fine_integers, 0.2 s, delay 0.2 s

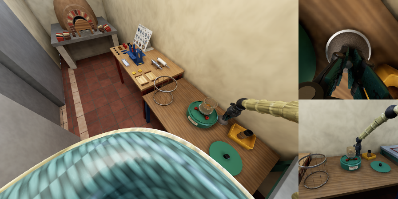R 914 -206 764, 0 0 -100, 16 -99 -1, 11. Base. Camera 107 49 1621, 46 40 -80, 66 -75 0
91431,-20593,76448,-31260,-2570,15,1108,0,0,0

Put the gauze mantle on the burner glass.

91572,-20713,83506,-31278,-2558,27,10,0,0,3
